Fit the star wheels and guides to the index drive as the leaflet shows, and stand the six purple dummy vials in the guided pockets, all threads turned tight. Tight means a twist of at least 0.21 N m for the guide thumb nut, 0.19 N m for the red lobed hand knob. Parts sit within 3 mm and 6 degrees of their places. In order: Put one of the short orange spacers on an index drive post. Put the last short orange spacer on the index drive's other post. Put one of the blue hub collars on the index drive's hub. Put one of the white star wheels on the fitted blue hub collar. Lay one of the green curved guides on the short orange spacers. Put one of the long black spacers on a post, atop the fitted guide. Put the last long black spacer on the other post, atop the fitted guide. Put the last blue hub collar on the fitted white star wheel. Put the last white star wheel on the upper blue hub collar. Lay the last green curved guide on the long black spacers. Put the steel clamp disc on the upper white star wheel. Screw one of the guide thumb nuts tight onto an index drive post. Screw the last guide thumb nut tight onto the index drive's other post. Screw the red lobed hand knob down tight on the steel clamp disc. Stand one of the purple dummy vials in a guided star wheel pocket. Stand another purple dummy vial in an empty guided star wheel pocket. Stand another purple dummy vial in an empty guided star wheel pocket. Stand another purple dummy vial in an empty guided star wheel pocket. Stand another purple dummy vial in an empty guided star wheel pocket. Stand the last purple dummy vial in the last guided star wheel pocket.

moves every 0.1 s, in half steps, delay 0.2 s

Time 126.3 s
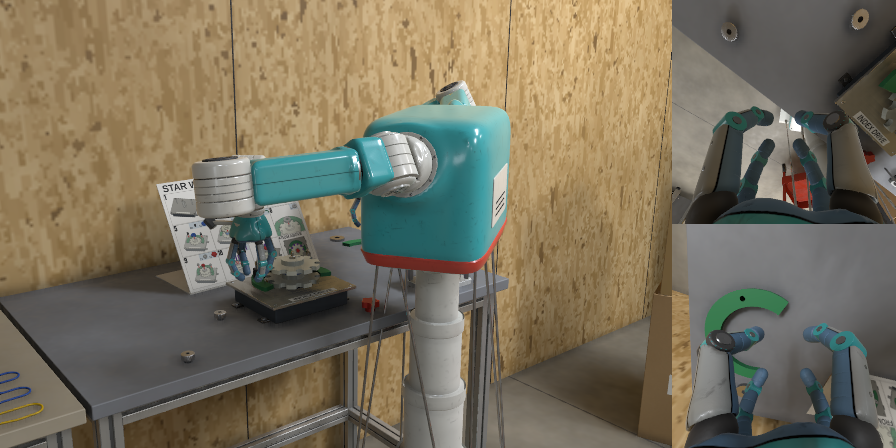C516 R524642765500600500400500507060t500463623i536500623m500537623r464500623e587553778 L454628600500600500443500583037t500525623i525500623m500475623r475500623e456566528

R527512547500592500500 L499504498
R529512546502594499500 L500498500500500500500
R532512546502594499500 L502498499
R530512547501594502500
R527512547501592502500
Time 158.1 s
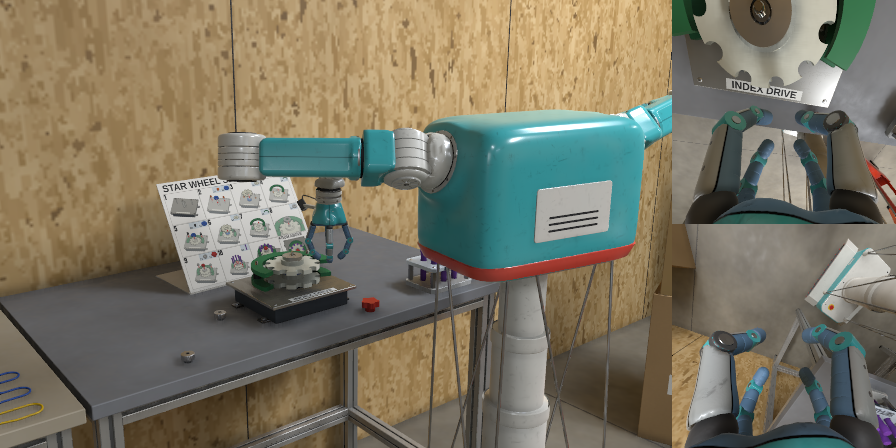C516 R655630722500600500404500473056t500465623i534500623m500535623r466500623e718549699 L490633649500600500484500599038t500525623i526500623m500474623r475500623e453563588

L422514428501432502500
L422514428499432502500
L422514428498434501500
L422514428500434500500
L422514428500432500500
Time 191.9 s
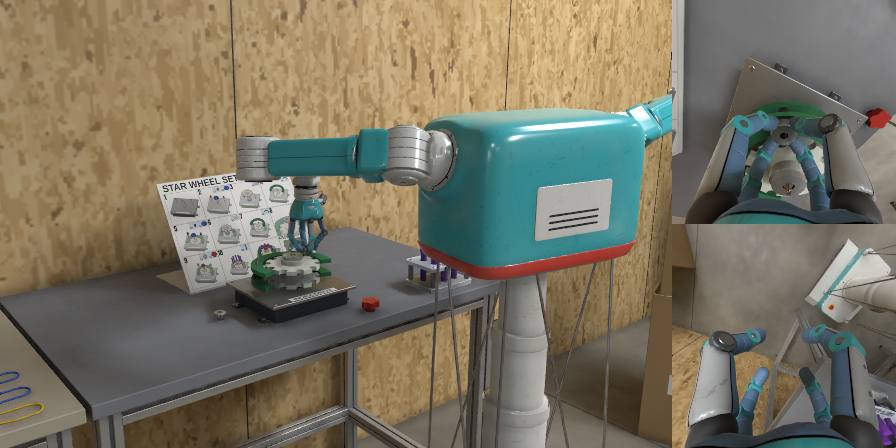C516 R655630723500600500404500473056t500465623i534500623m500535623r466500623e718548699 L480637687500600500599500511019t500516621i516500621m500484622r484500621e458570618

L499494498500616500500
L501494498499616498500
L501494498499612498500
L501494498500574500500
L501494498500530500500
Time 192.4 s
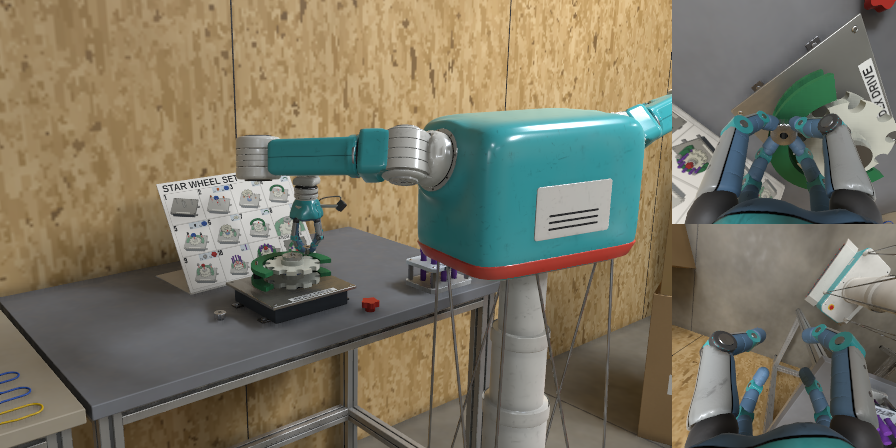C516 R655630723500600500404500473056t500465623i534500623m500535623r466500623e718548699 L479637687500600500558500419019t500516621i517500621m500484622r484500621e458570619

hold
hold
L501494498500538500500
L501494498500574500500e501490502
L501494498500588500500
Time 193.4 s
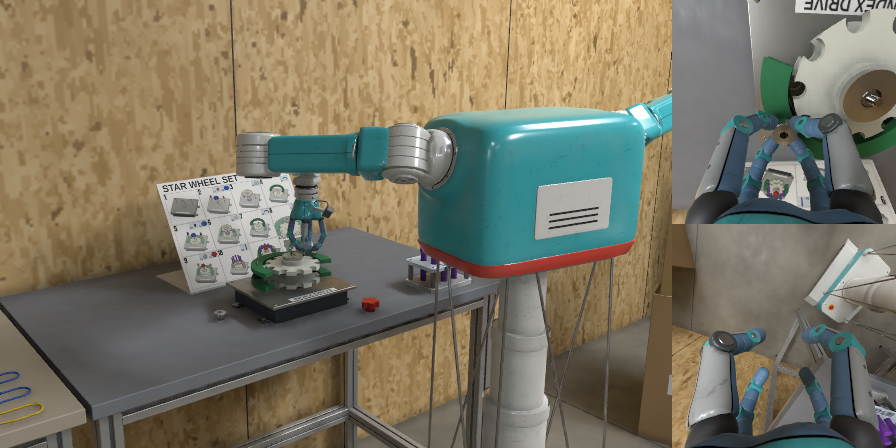C516 R655630723500600500404500473056t500465623i534500623m500535623r466500623e718548700 L479637687500600500489500401020t500517621i517500622m500484622r483500621e458568619

Lt500487493i479500488m500521488r520500489
L501492498t500501500i499500500m500501500r501500500
Lt500501500i501500500m500499500r499500500
L501488498t500502500i502500500m500498500r498500500
L501478498t500503499i502500499m500497499r497500499
L499466496500498500500i502500499
L488460487500470500500t500501500i503500500m500496500r497500500
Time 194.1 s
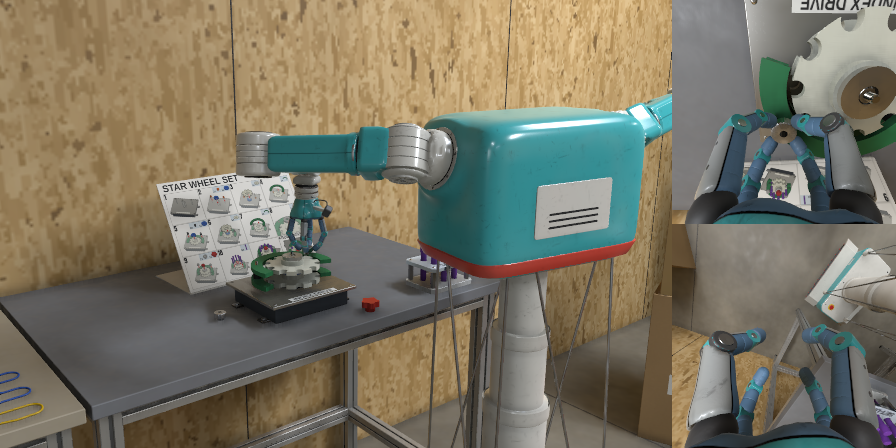C516 R655630723500600500404500473056t500465623i534500623m500535623r466500623e718548700 L480635687500600500487500401027t500520621i520500622m500480623r480500622e458567619

L475462478500438500500t500502501i504500501m500496501r497500501
L467476472500418500500t500503502m500496501r496500502
L464492466500412500500i503500501
L464498466500408500500t500502501
L464498468500408500500
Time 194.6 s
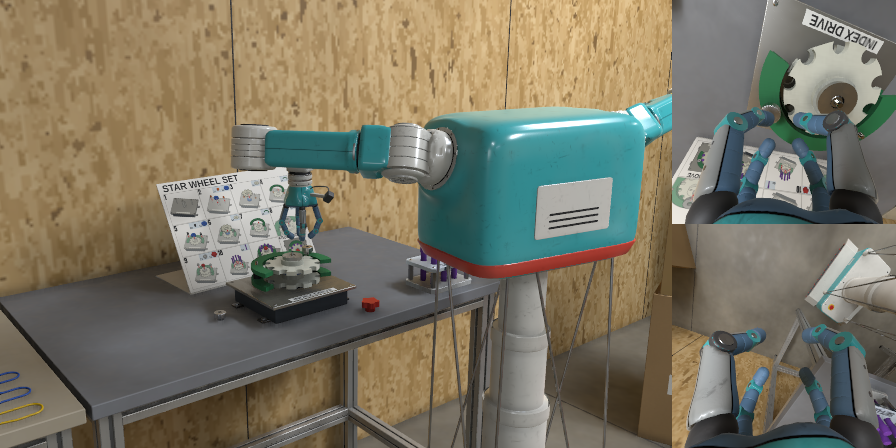C516 R655630722500600500404500473056t500465623i534500623m500535623r466500623e718548700 L474628682500600500534500406035t500524622i524500623m500476623r476500623e456563611

L464498468500408500500t500501500r499500500
L464498466498408501500e495486466
L464496466499408502500
L464496468501408502500
L466498468500408500500
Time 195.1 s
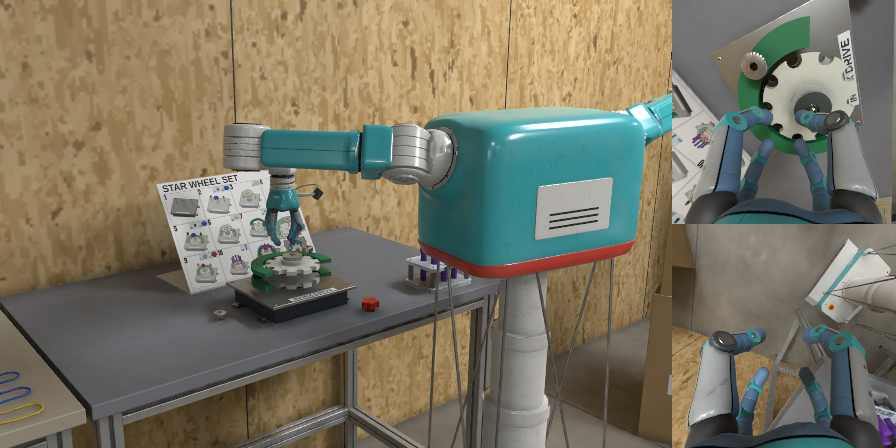C516 R655630722500600500404500473056t500465623i534500623m500535623r466500623e718548700 L463628672500600500596500474037t500526623i525500623m500475623r475500623e454560602

L464498466500406500500
L464498466501406502500
L464496468501408502500
L466496468498408501500
L464498468498408501500
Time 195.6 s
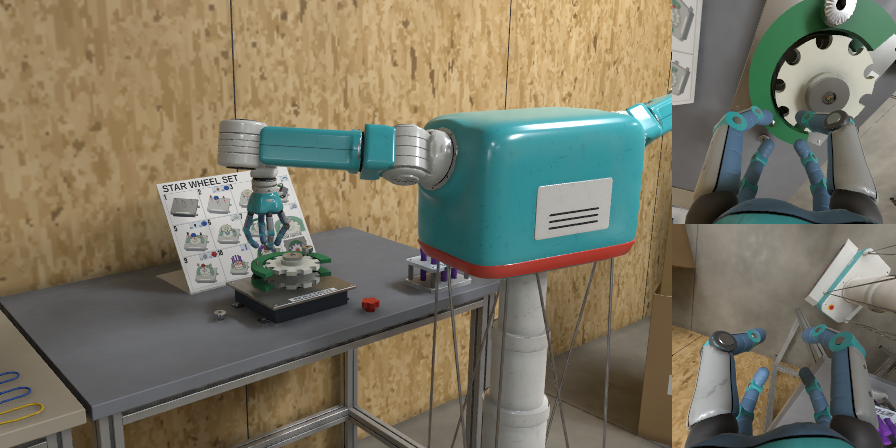C516 R655630722500600500404500473056t500465623i534500623m500535623r466500623e718548700 L454628664500600500587500550037t500526623i525500623m500475623r474500623e453558593

L464498468501408502500e501488475
L464498466501408502500e502486477
L464496466500408500500e503486479
L464498466500408500500
L464498468501408502500
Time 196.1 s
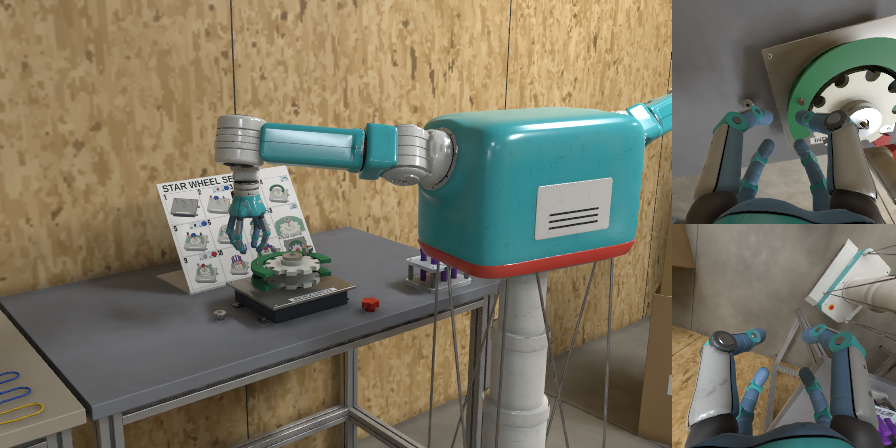C516 R655630722500600500404500473056t500465623i534500623m500535623r466500623e718548700 L444628656500600500518500598037t500526623i525500623m500475623r474500623e454555586

L466500468499408502500
L466504468498408501500
L466516468500410500500
L469542471501418502500
L474566474501432502500
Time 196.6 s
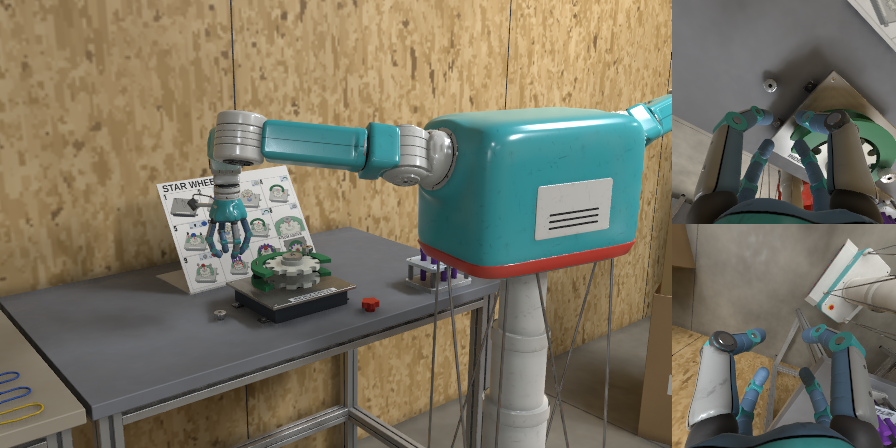C516 R655630722500600500404500473056t500465623i534500623m500535623r466500623e718548700 L434630646500600500430500572037t500526623i525500623m500475623r474500623e454554581

L486582485500460500500
L497584495
L501564498
L500538500
L500518500
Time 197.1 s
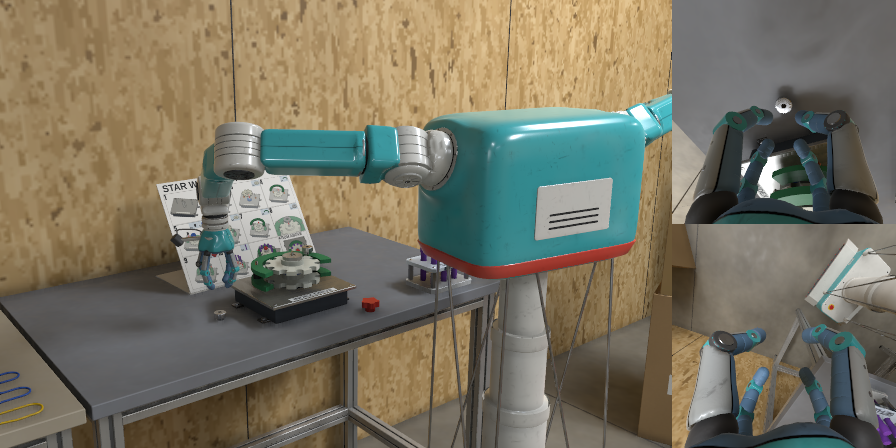C516 R655630722500600500404500473056t500465623i534500623m500535623r466500623e718548700 L430649643501600500411501545037t500526623i525500623m500475623r474500623e453563583

L501508498
hold
hold
hold
L500506500500482500500
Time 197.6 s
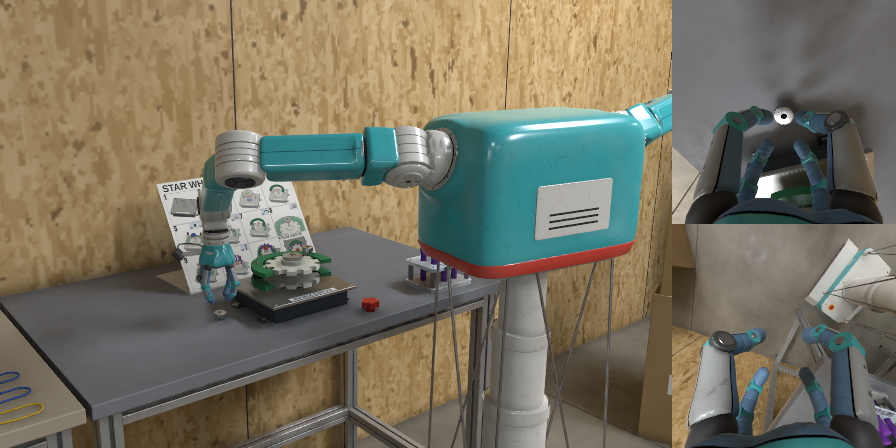C516 R655630722500600500404500473056t500465623i534500623m500535623r466500623e718548700 L430653643500600500411500546037t500526623i525500623m500475623r474500623e453565584

L500518500500464500500
L501534498500458500500
L501544498501460502500
L501538498500474500500
L499524498t500496500i496500500m500504500r505500500
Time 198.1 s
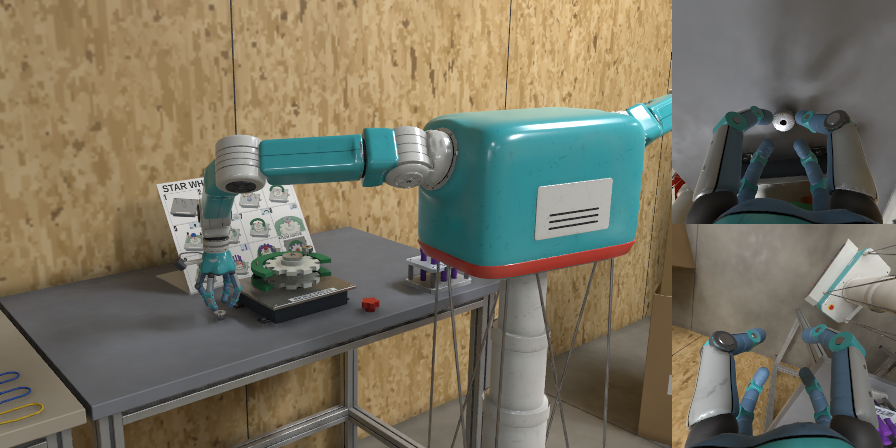C516 R655630722500600500404500473056t500465623i534500623m500535623r466500623e718548700 L430660643500600500402500519037t500526623i525500623m500475623r474500623e453568586

L499512498i495500500m500505500e500500508
L501504498t500496500i495500500r505500500e500496506
L500498500t500496500i495500500m500505500r506500500e499500504
Lt500496500i496500500m500504500e500504500
Lt500498499i495500498m500504498r505500498
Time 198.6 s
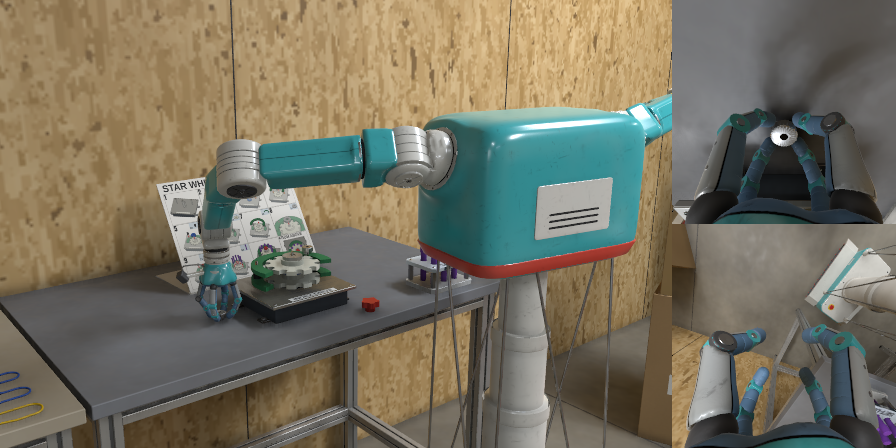C516 R655630722500600500404500473056t500465623i534500623m500535623r466500623e718548700 L430664643501600500401500515026t500520623i520500623m500480623r481500624e453570587

Lt500490495i484500491m500516492r516500491
L502496499t500483491i474500484m500525485r526500484
L502484499t500481489i471500481m500528482r529500481
L500468500t500479487i469500478m500530479r531500478
L500448500501498502500i470500479
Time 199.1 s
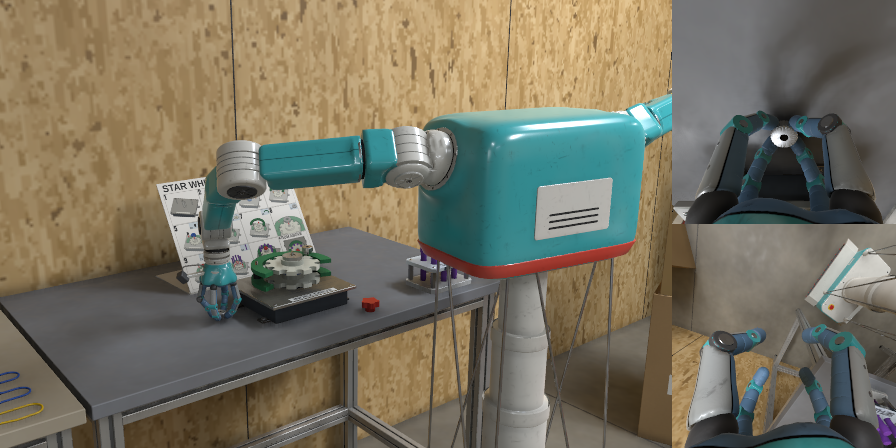C516 R655630722500600500404500473056t500465623i534500623m500535623r466500623e718548700 L430663643501600500401501515020t500517622i517500622m500483622r483500622e453570587

L505434505500492500500t500480488m500529480
L515422517500474500500
L527420530498454501500
L538426541498434501500
L547436550500422500500
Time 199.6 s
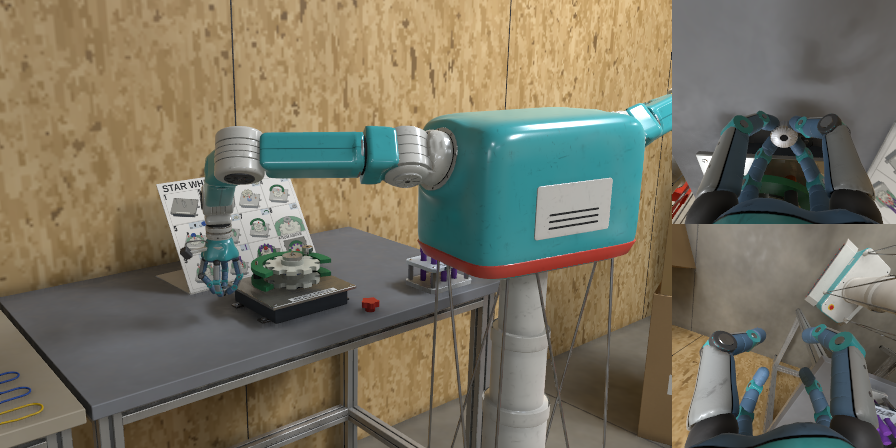C516 R655630722500600500404500473056t500465623i534500623m500535623r466500623e718548700 L433646646500600500400500496020t500517621i517500622m500483622r484500622e453561584

L551440552500418500500
L550442553500416500500
L546450548500420500500
L541462543500430500500
L526486526500456500500e500496525
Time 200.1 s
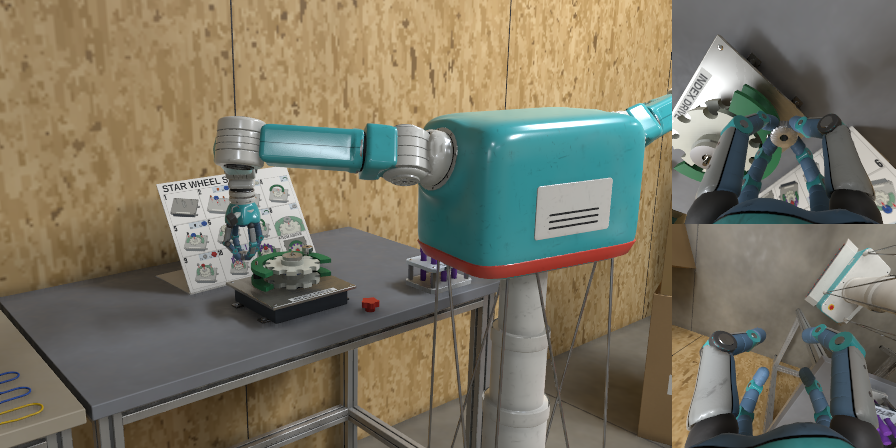C516 R655630722500600500404500473056t500465623i534500623m500535623r466500623e718548700 L447629661500600500434500425020t500517621i517500622m500483622r484500622e453557591

L511508509500484500500e500500516
L502514499500496500500
L499506498
L501502498
hold
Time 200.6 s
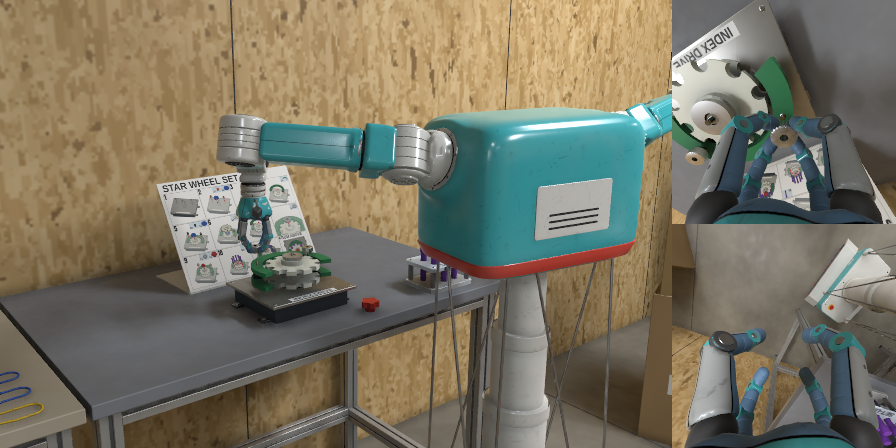C516 R655630722500600500404500473056t500465623i534500623m500535623r466500623e718548700 L449631664500600500445500416020t500517621i517500622m500483622r484500622e453557594

hold
hold
L502510501
L504522501
L504526501
L502522499500508500500
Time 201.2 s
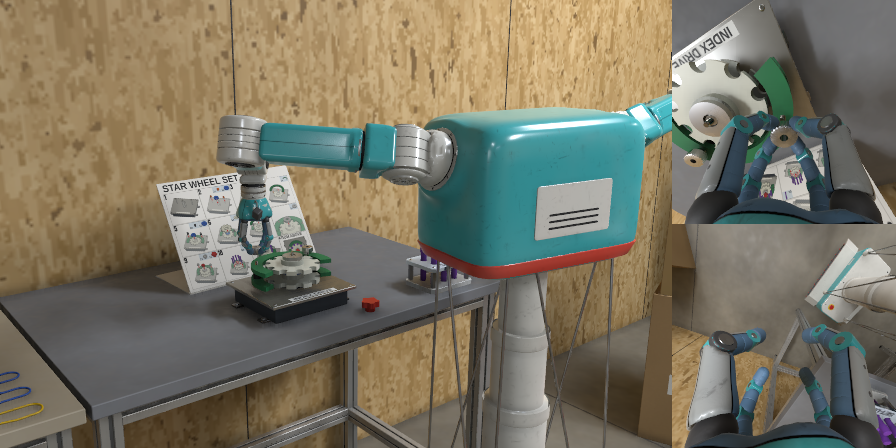C516 R655630722500600500404500473056t500465623i534500623m500535623r466500623e718548700 L450633664500600500445500416020t500517621i517500622m500483622r484500622e453559595

L499512498500548500500
L501504498502594499500
L501500498502616499500
L501500498499620498500
L502500499498620499500
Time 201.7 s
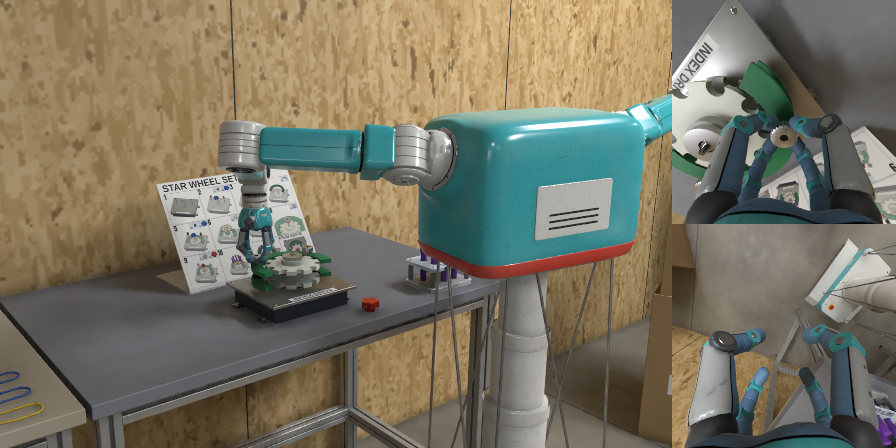C516 R655630722500600500404500473056t500465623i534500623m500535623r466500623e718548700 L450637664500600501408500460020t500517621i517500622m500484622r484500622e453560595

L502500499500620500500
L501500498502620499500e501494502
L501500498499620498500
L502500499499620498500
L502500499500618500500
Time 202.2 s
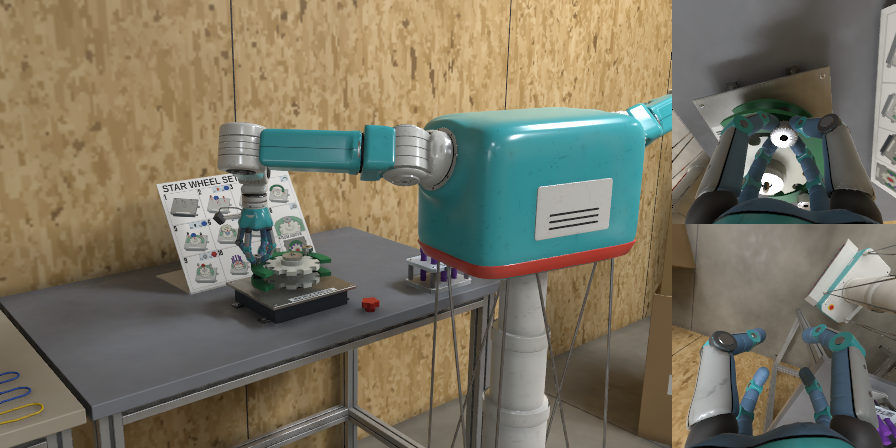C516 R655630722500600500404500473056t500465623i534500623m500535623r466500623e718548700 L450637664500600500417500556020t500517621i517500622m500484622r484500622e453560596

L501500498502618499500
L502500499499620498500
L502500499499620498500
L502500499499620498500
L502500499501620498500
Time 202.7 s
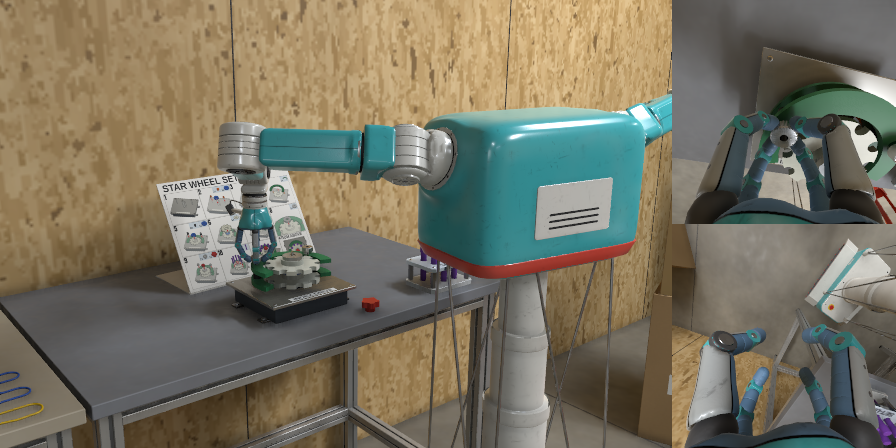C516 R655630722500600500404500473056t500465623i534500623m500535623r466500623e718548700 L450637664500600500514500599020t500517621i517500622m500483622r484500622e453561595

L502500499501620498500e501498502
L502500499500620500500
L502500499500620500500
L502500499499618498500
L502500499499618498500
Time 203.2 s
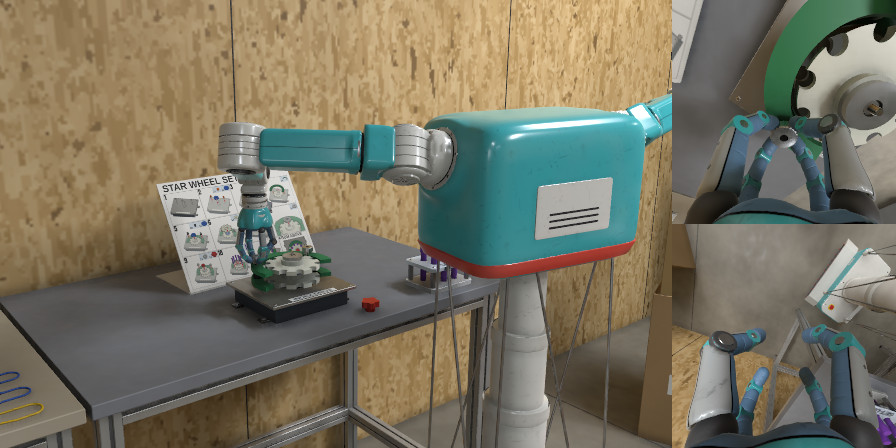C516 R655630722500600500404500473056t500465623i534500623m500535623r466500623e718548700 L450637664500600500598500520020t500517621i517500622m500483622r484500622e453561595

L502500499499620498500t500480487m500530479r530501479
L502500499499620498500
L502500499499620498500e501500504
L502500499502612499500
L501500498502570499500t500479486i469501478m500531478r531501478
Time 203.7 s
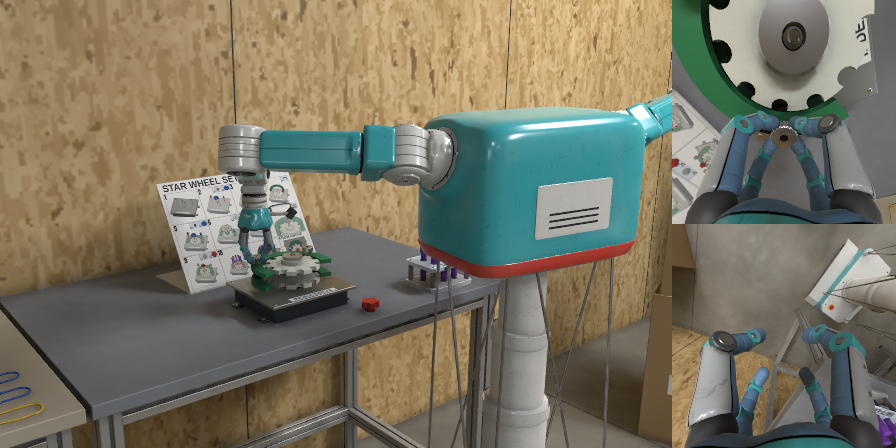C516 R655630722500600500404500473056t500465623i534500623m500535623r466500623e718548700 L450637664500600500570500428020t500517621i517500622m500484622r484500622e453562595

hold
L502500499498504501500
Li468501477m500531477r532501477
hold
Lt500483490i475500484m500525484r526500484
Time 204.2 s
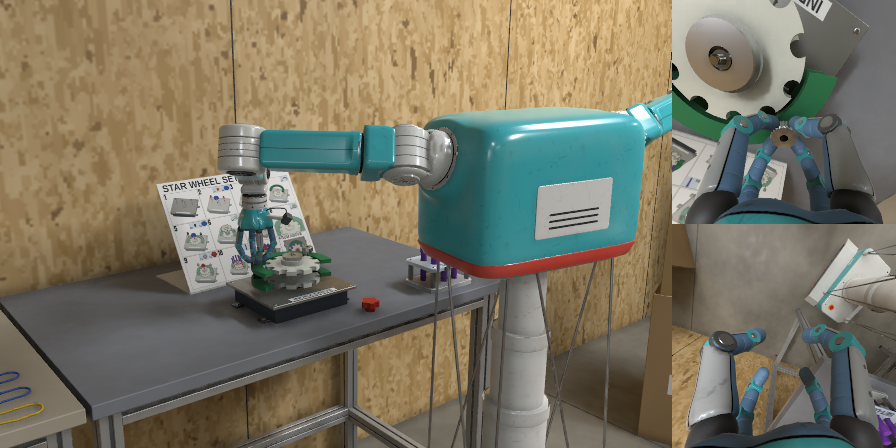C516 R655630722500600500404500473056t500465623i534500623m500535623r466500623e718548700 L450637664499600500533500406020t500517621i517500622m500484621r484500622e453562595

L502496499499496498500t500494497i490500496m500509496r510500496
L502494499499492498500t500501500i501500500m500499500r499500500
L500492500500492500500t500502500i502500500m500498500r498500500
L500490500500486500500t500503500i503500500m500497500r497500500
L500492500501448502500
L499494498501408502500t500502500i502500500m500498500
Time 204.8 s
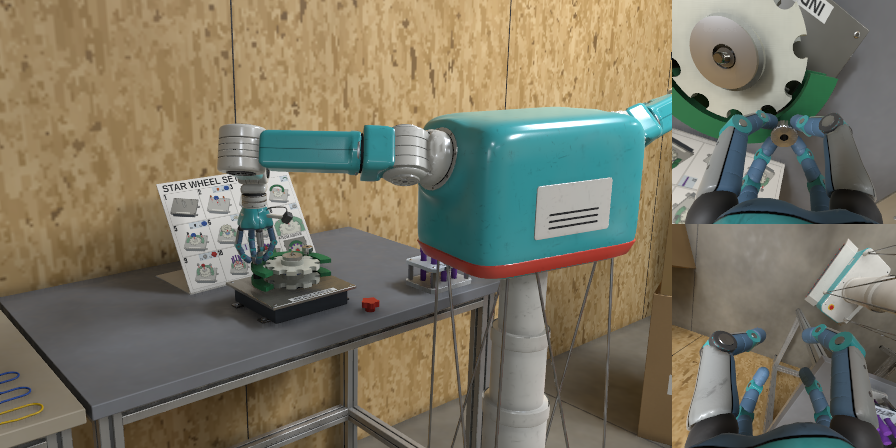C516 R655630722500600500404500473056t500465623i534500623m500535623r466500623e718548700 L450636664500600500538499407025t500519622i519500622m500481622r481500623e453561595

L499498498500388500500
L501498498500386500500i502500500m500498500r498500500e501496502
L502498499501386502500t500501500i503500500m500497500r497500500
L500496500501384502500t500502501m500497501r496500500
L499498498500384500500t500503501i503500501m500497501
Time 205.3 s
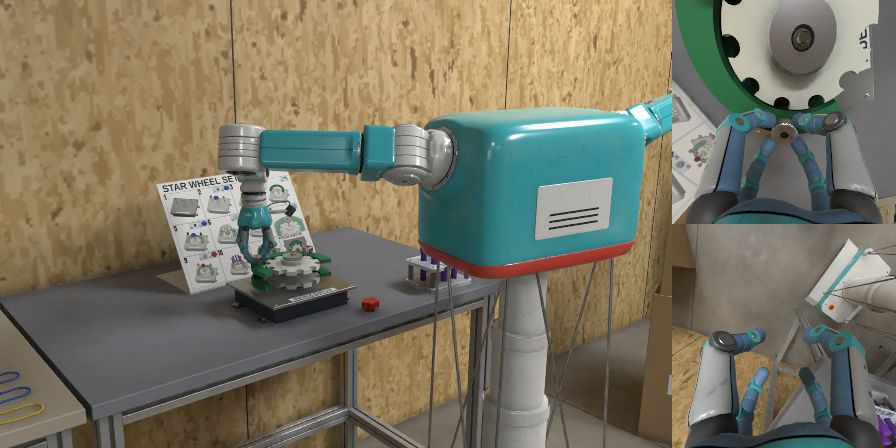C516 R655630722500600500404500473056t500465623i534500623m500535623r466500623e718548700 L450636664500600500598500482031t500522622i522500622m500478622r478500623e453561595

L501498498500386500500
L502498499499386502500e501492504
L502496499499384502500
L500496500500384500500
L499498498500386500500
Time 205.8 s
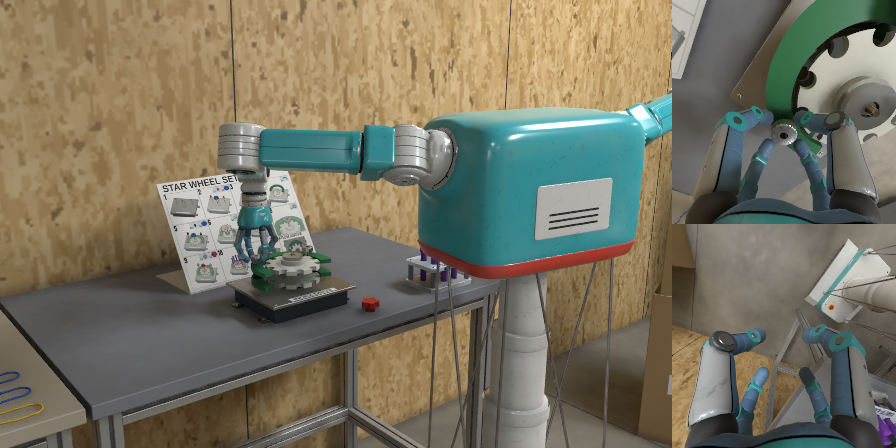C516 R655630722500600500404500473056t500465623i534500623m500535623r466500623e718548700 L450636664500600500562500578036t500525623i525500623m500475623r475500623e453560596

L499498498501386502500
L501498498501386502500
L501498498501384502500
L499498498498384501500
L500496500498386501500
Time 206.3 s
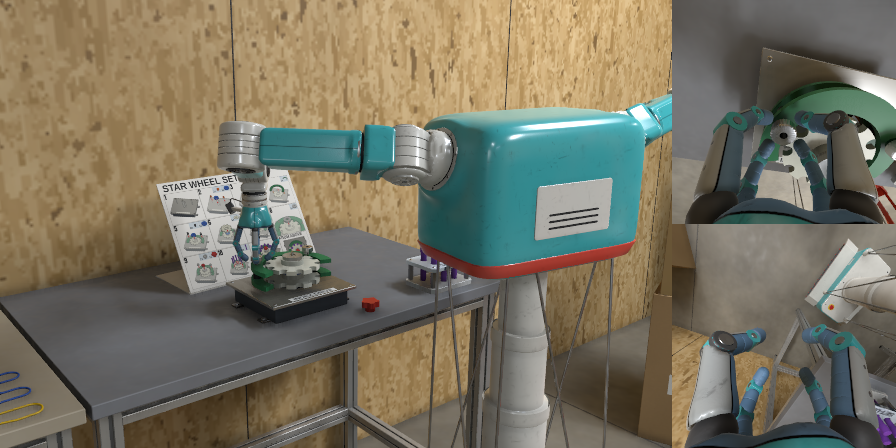C516 R655630723500600500404500473056t500465623i534500623m500535623r466500623e718548700 L450636664500600500471500596036t500525623i525500623m500475623r475500623e453560595

L502496499501386502500e501494502
L502498499501386502500
L501498498500384500500
L499498498500384500500
L499498498501386502500
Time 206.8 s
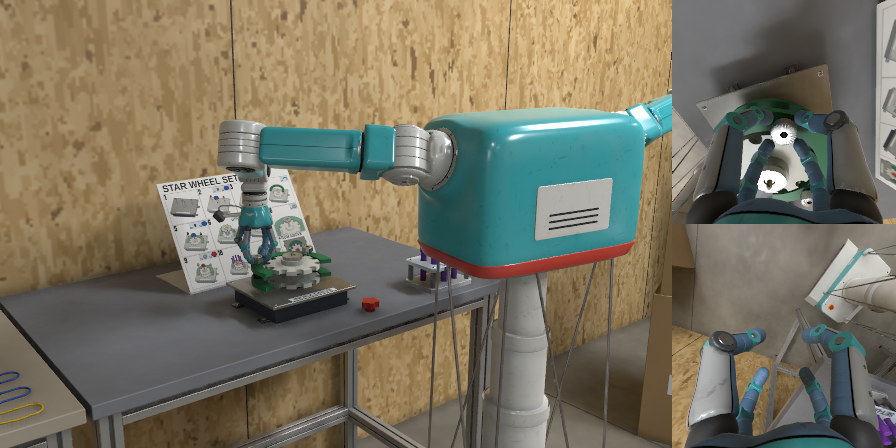C516 R655630722500600500404500473056t500465623i534500623m500535623r466500623e718548700 L450636664500600500402500520036t500525623i525500623m500475623r475500623e453560595

L500498500499386502500e501496502
L502496499500384500500t500497500i496500500m500504500r503500500
L502496499500384500500t500496500i495500500r504500500
L499498498500392500500i495500500m500504500
L499498498500430500500t500496500i496500500m500504500r504500500
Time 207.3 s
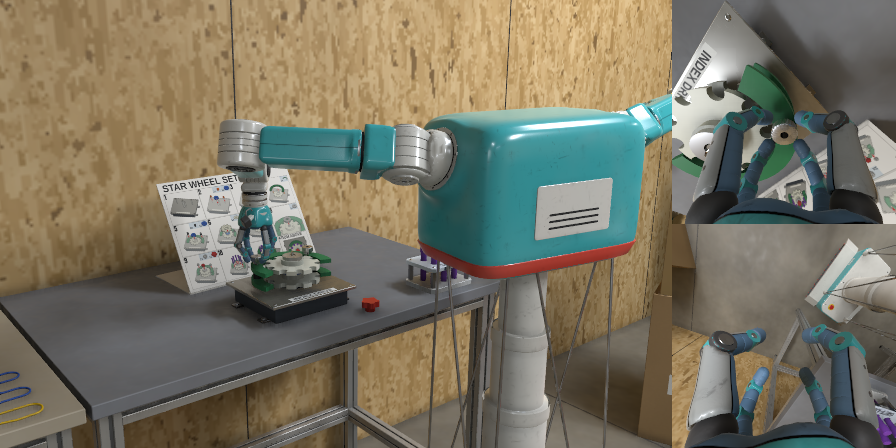C516 R655630722500600500404500473056t500465623i534500623m500535623r466500623e718548700 L450636664500600500445500416032t500523623i523500623m500478623r477500623e453560595

L500498500500478500500t500498499i496500498m500504499r503500499
L502498499500540500500t500489495i482500491m500517492r517500492
L502498499500592500500t500481489i472500482m500528483r528500483
L499496498500614500500t500479488i470500480m500529481r529500481e501494502
L499496498500618500500t500485493i478500488m500521488r521500488
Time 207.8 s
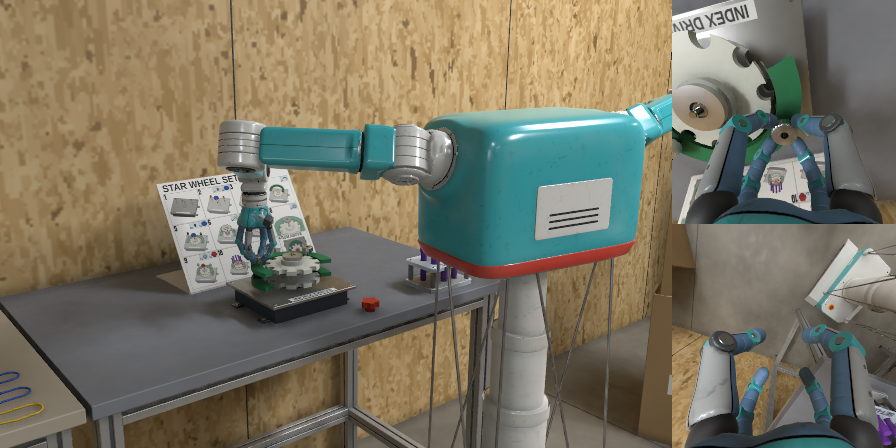C516 R655630722500600500404500473056t500465623i534500623m500535623r466500623e718548700 L450636664500600500452500412022t500518622i517500622m500483622r482500622e453560595

L500496500500620500500t500487494i481500490m500518490r519500490
L500496500501620498500t500488494r518500490
L500496500501620498500i482500490m500517491r517500491
L500496500500620500500t500489495i483500491m500516492r516500492
L500496500500620500500
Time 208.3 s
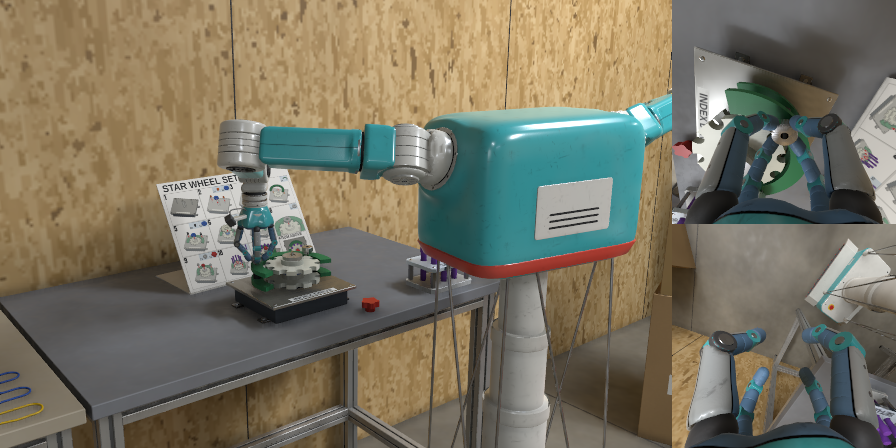C516 R655630722500600500404500473056t500465623i534500623m500535623r466500623e718548700 L450636664500600500400500504021t500517622i517500622m500483622r483500621e453560595

L500496500501618498500t500490495i484500492m500515492r515500493
L502496499501618498500e501496502
L502496499500620500500i485501493m500514493r514500493
L502496499500620500500t500491495i486501493
L502496499501620498500
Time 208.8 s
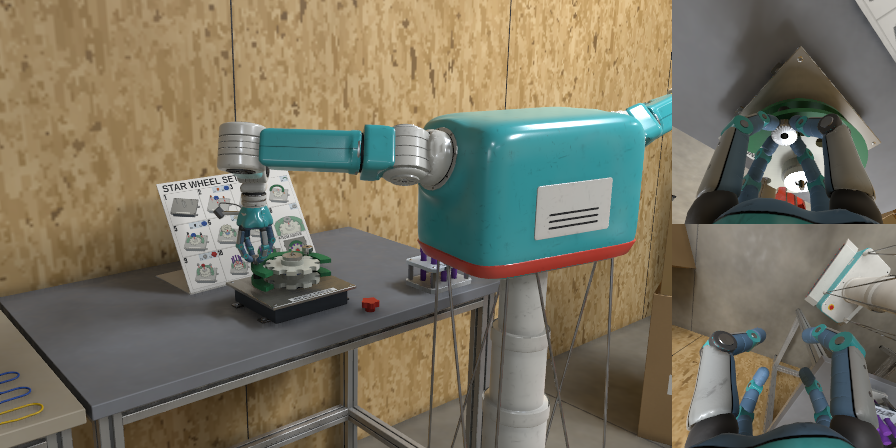C516 R655630722500600500404500473056t500465623i534500623m500535623r466500623e718548700 L450636664500600500459500591021t500518622i517500622m500483622r482500622e453560595

L502496499501618498500i486501493m500513493
L502496499500618500500t500491496i486501493r514501493
L502496499500620500500i485501493m500514493r515501493
L502496499499620498500t500490495i485501492m500515492e501496502
L502496499499620498500
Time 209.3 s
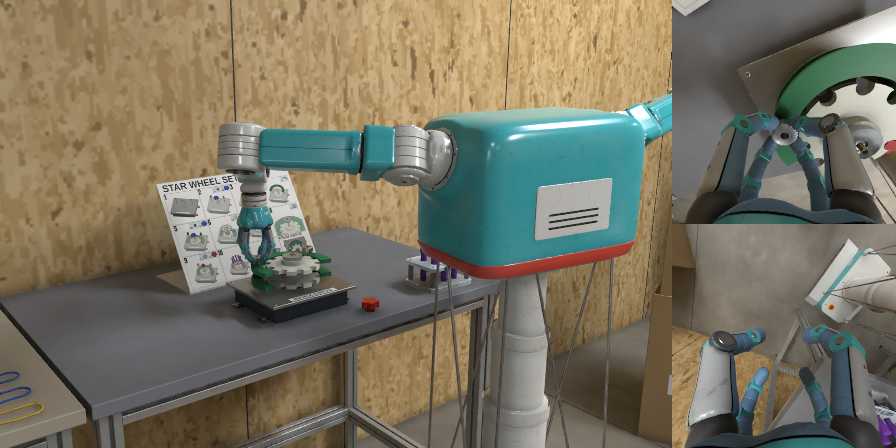C516 R655630723500600500404500473056t500465623i534500623m500535623r466500623e718548700 L450636664500600500564500577021t500518622i517500622m500483622r482500622e453561595

L502496499499620498500i485501493m500514493r515501493
L501496498501618498500i486501493r515501493
L501496498502618499500i486501493r515501493
L499496498500620500500i486501493r514501493
L499496498500620500500t500493497i489501495m500511495r511501495
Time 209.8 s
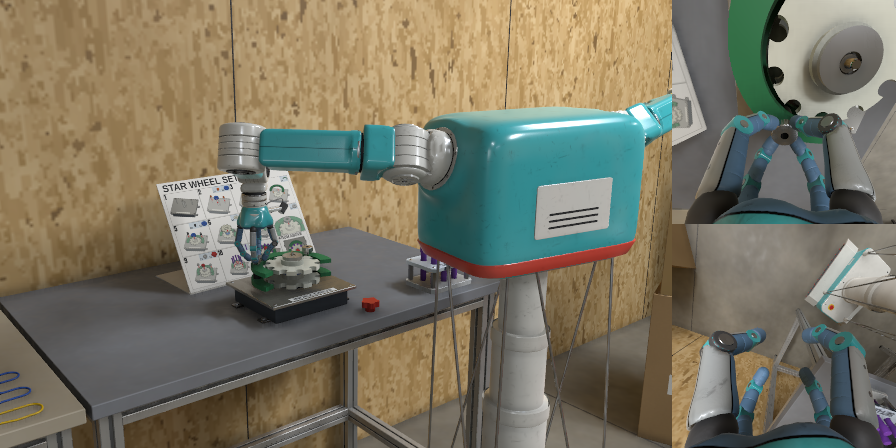C516 R655630723500600500404500473056t500465623i534500623m500535623r466500623e718548700 L450636664500600500597500476021t500518622i517500622m500483622r482500622e453561595

L499496498500618500500t500498499i496500499m500504499r504500499e501496502
L499496498500610500500t500501500i501500500m500499500r499500500
L499498498499570498500t500502500i502500500m500498500r498500500
L499498498499526498500t500503500i503500500m500497500r497500500
Lt500503500m500497500r496500500
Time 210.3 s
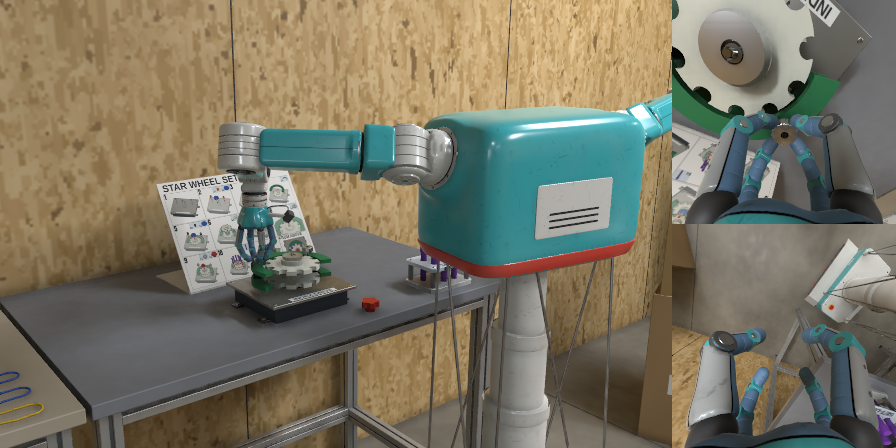C516 R655630722500600500404500473056t500465623i534500623m500535623r466500623e718548700 L450636664500600500528500404024t500519622i519500623m500482623r481500622e453561595

Lt500502500r497500500
L502498499500492500500i503500500m500497500r497500500
L502498499501450502500t500502500i504500500m500497500
L502498499501406502500t500502501m500497501r498500501
L499498498500386500500t500502501
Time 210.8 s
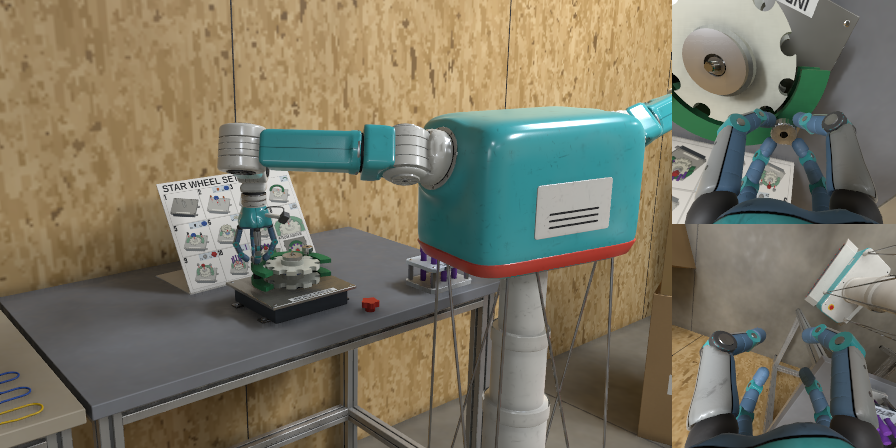C516 R655630722500600500404500473056t500465623i534500623m500535623r466500623e718548700 L450636664500600500538500407032t500523622i522500623m500478622r477500622e453561595

L499498498500382500500
L499498498499382502500t500501500m500499500r499500500e501494504
L502496499499382502500
L502496499501382502500
L501498498500380500500
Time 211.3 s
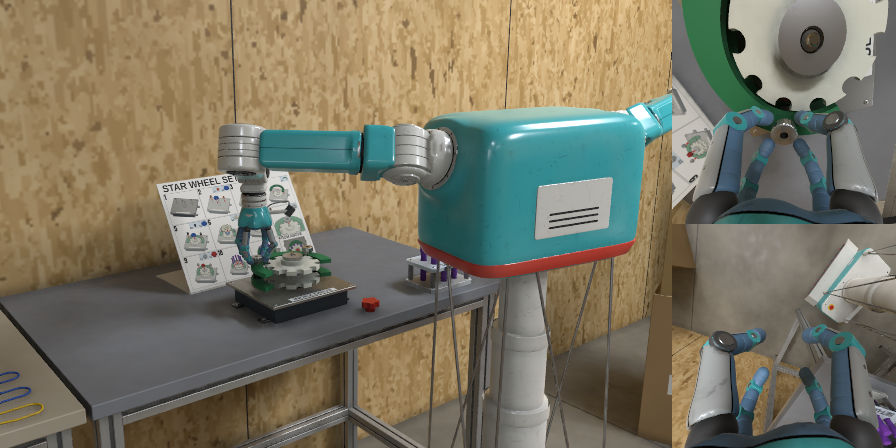C516 R655630722500600500404500473056t500465623i534500623m500535623r466500623e718548700 L450636664500600499600500491036t500525623i525500623m500475623r475500623e453561595

L499498498500380500500
L500496500501382502500
L502496499501382502500
L501498498501382502500e501494502
L499498498500382500500
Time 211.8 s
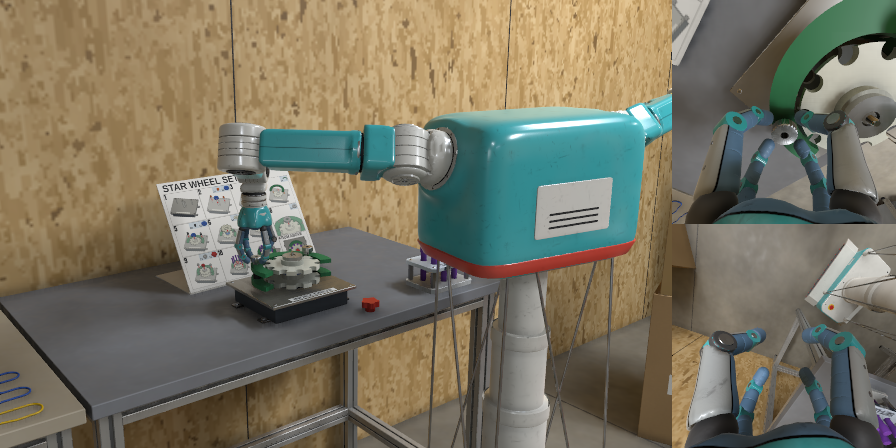C516 R655630723500600500404500473056t500465623i534500623m500535623r466500623e718548700 L450636664500600500552500585037t500525623i525500623m500475623r475500623e453561595

L500496500500382500500
L502498499499380502500
L502498499499380502500
L501498498500382500500
L499498498500382500500e501496502
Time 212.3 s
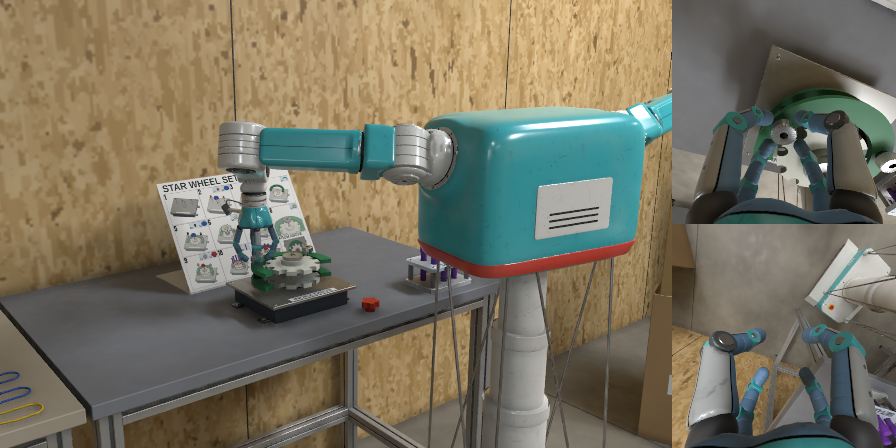C516 R655630722500600500404500473056t500465623i534500623m500535623r466500623e718548700 L450636664500600500446500584037t500525623i525500623m500475623r475500623e453561595

L499498498501382502500
L500496500499382502500
L502496499498382501500
L502498499500382500500
L501498498501380502500
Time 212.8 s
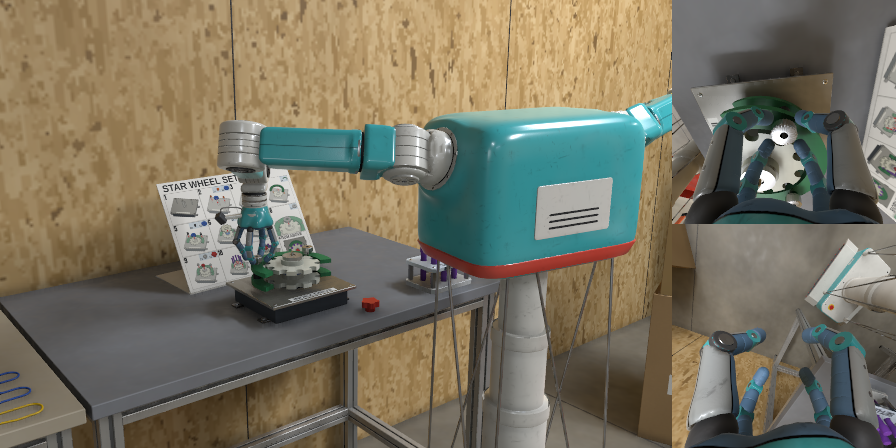C516 R655630722500600500404500473056t500465623i534500623m500535623r466500623e718548700 L450636664500600500401500490037t500525623i525500623m500475623r475500623e453560595

L499498498501380502500t500496500i497500500m500504500r504500500e501494502
L499498498500382500500i496500500m500505500r505500500
L500496500500390500500t500496500i496500500m500505500r505500500
L500496500500426500500t500496500i496500500m500504500r505500500
L502498499500476500500t500496499i494500498m500506498r506500498
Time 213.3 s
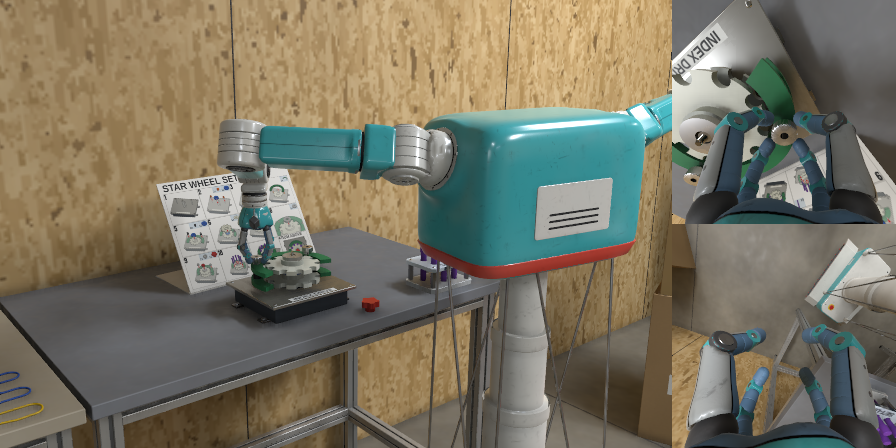C516 R655630722500600500404500473056t500465623i534500623m500535623r466500623e718548700 L450636664500600500463500407029t500521623i522500623m500479623r479500623e453560595

L501498498500540500500t500488495i482500492m500518491r518500491
L501498498500592500500t500482490i475500485m500526484r526500484
L500496500500616500500t500485492i480500488m500522487r523500487
L500496500500620500500t500490495i486500493m500516492r516500492
L500496500500618500500t500491496i487500494m500515493r515500493e501496502
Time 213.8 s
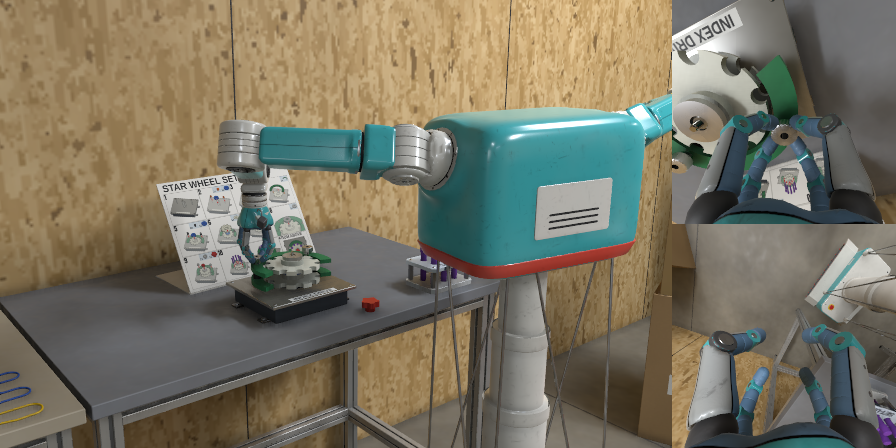C516 R655630723500600500404500473056t500465623i534500623m500535623r466500623e718548700 L450636664500600500427500431021t500517622i517500621m500483622r483500622e453560595

L500496500501618498500m500514493r514500493
L500496500501620498500i487500494
L502496499502620499500t500492496i488500494m500513493r513500493
L502496499500620500500m500513494r513500494
L500496500500620500500i489500495
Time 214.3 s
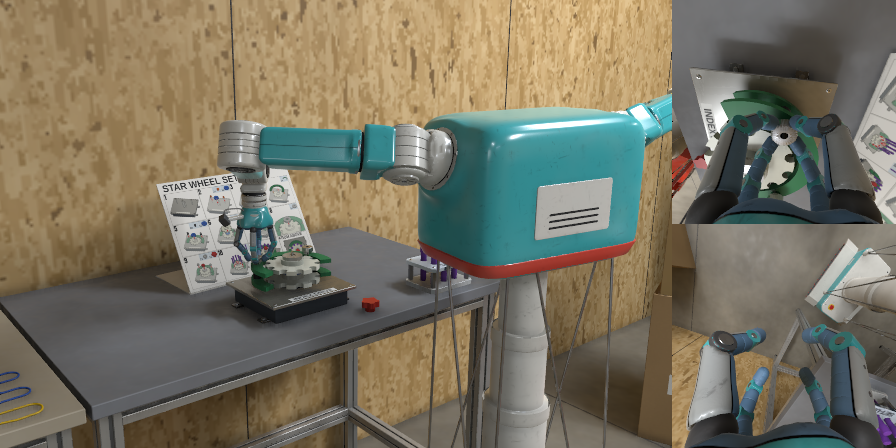C516 R655630722500600500404500473056t500465623i534500623m500535623r466500623e718548700 L450636664500600500403500525022t500518622i517500622m500483622r482500622e453560595

L500496500500618500500m500512494r512500494
L502496499501618498500e501496502
L502496499501620498500
L502496499500620500500
L502496499500620500500
